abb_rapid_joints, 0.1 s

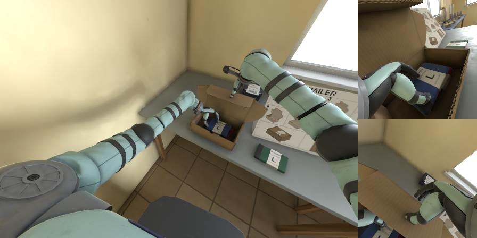R joints 82 21 -50 60 73 -95 94, 649 -23 230, -5 19 -98, 97 -23 -9, 43, tips 13 12 104, 18 67 105, 3 67 105. L joints 53 14 -20 49 93 -75 -4, 583 38 56, -28 -38 -88, -73 68 -7, 48, tips 17 -11 104, 18 -72 105, 6 -71 104. Torso joints 281. Base. Head 21 44. Camera 110 30 607, 60 26 -75, 36 -93 -3
T_ROB_R: MoveAbsJ [81.7,21.1,-50.5,59.6,73.1,-94.5,94.5], vmax, fine, tool0;
T_ROB_R: g_MoveTo 42.6;
T_ROB_R: Set_thumb [13.0,11.9,103.8];
T_ROB_R: Set_index [18.2,66.9,104.8];
T_ROB_R: Set_middle [3.4,67.3,104.9];
T_ROB_L: MoveAbsJ [53.1,14.3,-20.5,48.8,92.7,-74.9,-3.9], vmax, fine, tool0;
T_ROB_L: g_MoveTo 47.7;
T_ROB_L: Set_thumb [17.2,-10.9,104.5];
T_ROB_L: Set_index [17.6,-71.5,105.4];
T_ROB_L: Set_middle [5.6,-70.8,103.8];
Set_torso [281.1];
Set_base [0.0,0.0,0.0];
Set_head [21.4,44.4];

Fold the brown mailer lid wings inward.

T_ROB_R: MoveAbsJ [81.3,22.2,-51.5,63.5,70.0,-94.5,96.8], vmax, fine, tool0;
T_ROB_R: g_MoveTo 57.7;
T_ROB_R: Set_thumb [13.0,-0.1,103.8];
T_ROB_R: Set_index [18.2,73.9,104.8];
T_ROB_R: Set_middle [3.4,74.3,104.9];
T_ROB_L: MoveAbsJ [53.2,13.7,-20.6,46.7,92.3,-74.5,-5.2], vmax, fine, tool0;
T_ROB_L: g_MoveTo 52.4;
T_ROB_L: Set_thumb [13.2,-7.3,105.0];
T_ROB_L: Set_index [17.6,-71.8,105.4];
T_ROB_L: Set_middle [3.3,-72.4,105.6];
Set_head [21.5,44.4];
